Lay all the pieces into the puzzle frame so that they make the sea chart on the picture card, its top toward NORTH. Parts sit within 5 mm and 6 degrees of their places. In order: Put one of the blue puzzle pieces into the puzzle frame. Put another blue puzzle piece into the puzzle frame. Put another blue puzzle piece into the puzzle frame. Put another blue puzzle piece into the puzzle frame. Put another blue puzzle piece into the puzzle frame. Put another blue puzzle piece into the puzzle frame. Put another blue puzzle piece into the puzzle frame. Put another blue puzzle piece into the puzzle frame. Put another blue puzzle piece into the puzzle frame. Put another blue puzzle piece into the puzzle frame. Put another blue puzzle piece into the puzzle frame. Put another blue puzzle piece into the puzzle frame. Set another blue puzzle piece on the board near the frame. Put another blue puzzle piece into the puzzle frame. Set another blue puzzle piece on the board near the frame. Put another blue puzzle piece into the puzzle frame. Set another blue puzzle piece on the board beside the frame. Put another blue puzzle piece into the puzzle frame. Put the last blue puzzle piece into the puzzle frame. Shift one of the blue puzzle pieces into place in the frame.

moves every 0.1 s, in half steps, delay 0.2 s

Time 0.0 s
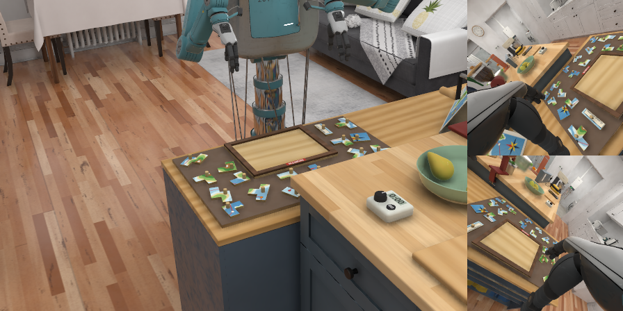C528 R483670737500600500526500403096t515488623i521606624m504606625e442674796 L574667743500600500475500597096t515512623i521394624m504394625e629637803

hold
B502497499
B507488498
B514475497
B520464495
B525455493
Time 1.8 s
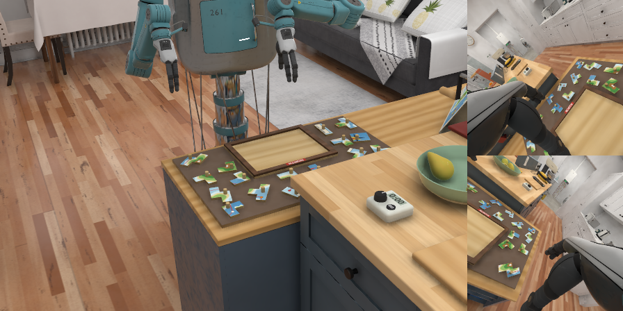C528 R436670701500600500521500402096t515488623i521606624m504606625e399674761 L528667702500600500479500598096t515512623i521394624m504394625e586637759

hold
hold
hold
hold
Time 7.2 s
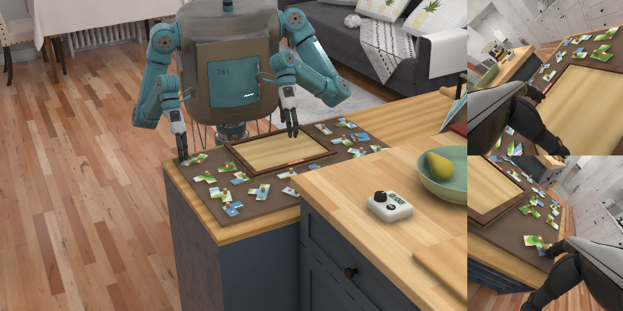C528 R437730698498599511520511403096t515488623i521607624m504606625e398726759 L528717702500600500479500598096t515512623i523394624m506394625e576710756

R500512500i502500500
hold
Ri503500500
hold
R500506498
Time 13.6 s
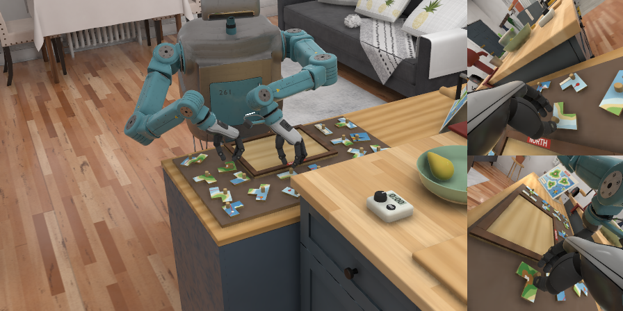C528 R478724667500600500600500503019t516530624i524564625m506563625e405710700 L526724654500600500412500548019t515470624i524437625m506436625e559672714

L500514500
L500522500
L500524500
L500520500t500497500i500502500m500503500
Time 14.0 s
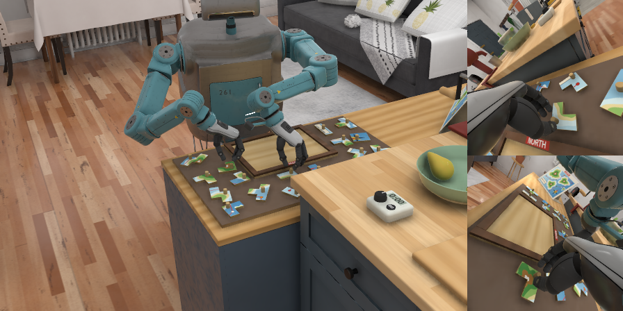C528 R478724667500600500600500503019t516530624i524564625m506563625e405710700 L527726653500600500412500548019t515470624i524437625m506436625e559673714

L498512500t500495500i500504500m500505500
Li500504500
Lt500496500i500504500m500505500
Lt500496500i500504500m500505500
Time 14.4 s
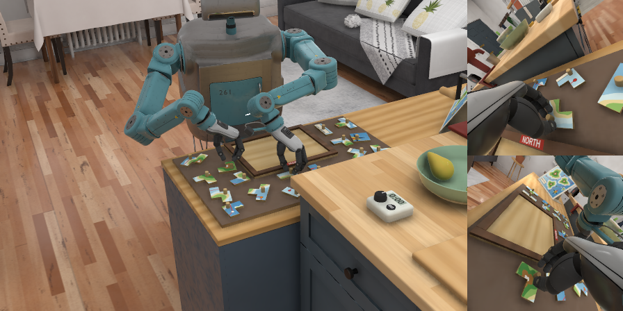C528 R478724667500600500600500503019t516530624i524564625m506563625e405710700 L527730653500600500412500548014t515468624i524438625m506439625e559675714

Lt500496500i500504500m500505500
Lt500501500i500505500m500500499
Li500505500m500499499
Lt500497499i499500500m500502499
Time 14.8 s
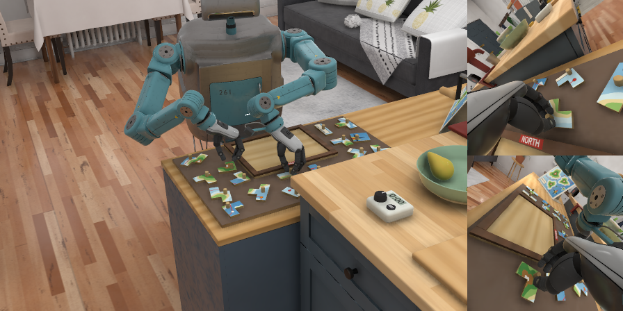C528 R478724667500600500600500503019t516530624i524564625m506563625e405710700 L527730653500600500412500548007t515464625i524443625m506443626e559675714

Lt501493498i499500499m500504499
hold
L500492500
L500482500t500495499
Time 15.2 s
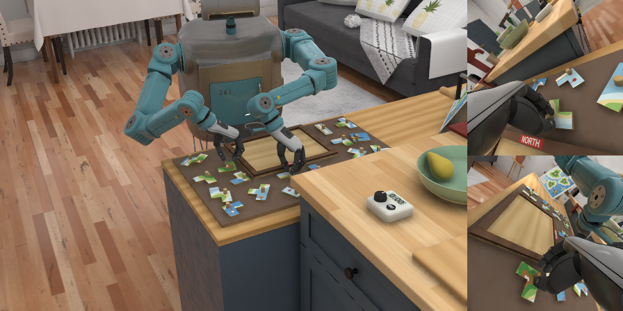C528 R478724667500600500600500503019t516530624i524564625m506563625e405710700 L527730653500600500412500548005t515464624i524445626m506444625e559675714

L500468500t500496499m500503499
L502460502
L509458509500510500500
L517464517500526500500e549472516
